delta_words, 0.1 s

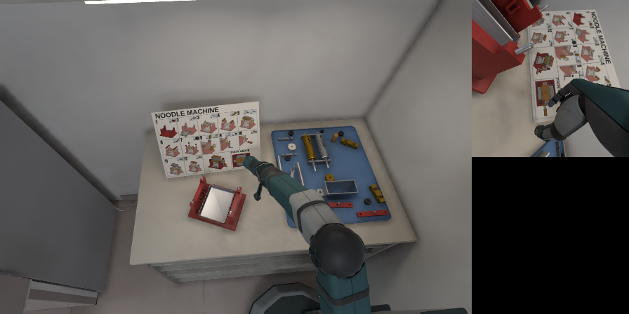R 87 925 521, 29 89 34, -72 -4 70, 30, tips 15 16 125, 15 78 126, 6 44 74. Base. Camera 1012, 0 85 53, 100 0 0

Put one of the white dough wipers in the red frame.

R right 18 up 5 away 10 tipnear 10 cw 19 tipleft 12 close 13t500509500i500488500m500500500 B500500500
